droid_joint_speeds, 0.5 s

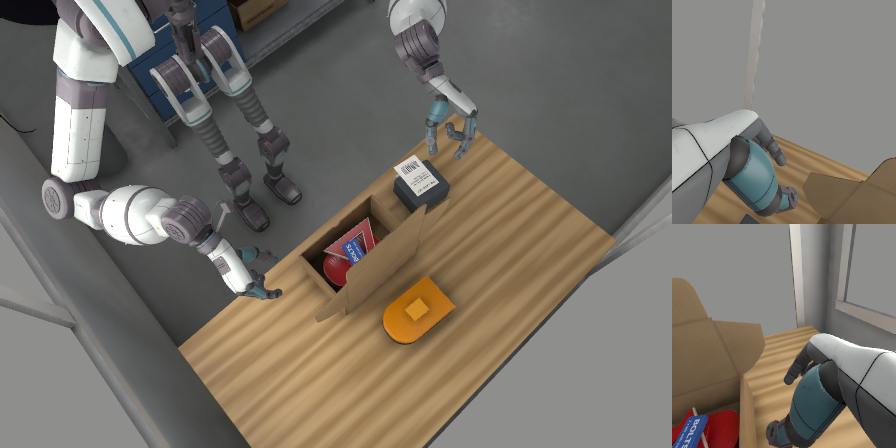R joints 24 43 -7 123 30 -67 76, 667 -289 182, 33 52 -78, 84 -55 -1, 41, tips 21 15 153, 21 97 155, 9 54 93. L joints 59 53 -40 118 34 -65 100, 757 205 305, 39 -59 -71, -84 -55 -1, 21, tips 21 -29 154, 22 -86 155, 9 -54 93. Torso joints 517. Base. Camera 1055 -359 1287, -32 23 -92, 68 73 -5

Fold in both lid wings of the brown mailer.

[0.48, 0.06, -0.11, -0.47, 0.61, 0.14, -0.51, 0.85, 0.000, 0.020, 0.000, 0.001, -0.017, 0.000, 0.000, 0.000, 0.000, 0.21, -0.15, -0.16, -0.53, 0.69, 0.44, -0.94, 0.88, 0.001, -0.006, -0.002, 0.002, 0.010, -0.001, 0.000, 0.001, -0.002, 0.000, 0.000, 0.000, 0.000]
